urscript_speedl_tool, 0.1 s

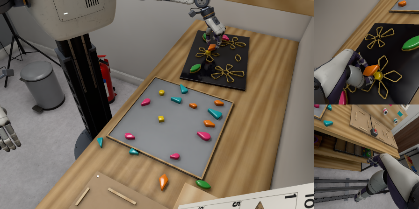R -509 639 476, 0 100 0, 60 0 -80, 96, tips 15 -12 123, 21 106 124, 4 106 125, -13 107 122, -28 104 102. L 273 658 1034, 0 100 0, -72 0 70, 17, tips 15 -26 124, 15 -70 125, 7 -45 63, -10 -42 56, -22 -41 51. Base. Camera 724, -1 73 69, 100 2 0

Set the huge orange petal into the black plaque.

speedl(in_tool([0.000, 0.000, 0.000, 0.00, 0.00, 0.00]), a=5) # right
rq_move(0) # right
set_thumb([0.000, 0.000, 0.000]) # right
set_index([0.000, 0.000, 0.000]) # right
set_middle([0.000, 0.000, 0.000]) # right
set_ring([0.000, 0.000, 0.000]) # right
set_little([0.000, 0.000, 0.000]) # right
speedl(in_tool([-0.122, 0.046, 0.038, -0.03, -0.02, -0.36]), a=5) # left
rq_move(251) # left
set_thumb([0.000, 0.000, 0.000]) # left
set_index([0.000, 0.000, 0.000]) # left
set_middle([0.000, 0.000, 0.000]) # left
set_ring([0.000, 0.000, 0.000]) # left
set_little([0.000, 0.000, 0.000]) # left
set_base([0.000, 0.000, 0.00])
